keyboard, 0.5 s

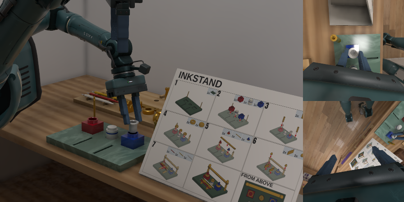R -60 211 1020, 0 100 0, -17 0 98, 110. L -40 512 1363, 22 93 -31, -81 -1 -59, 30. Base. Camera 613, 1 32 95, 100 -3 0

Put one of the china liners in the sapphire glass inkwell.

L> f12 x29
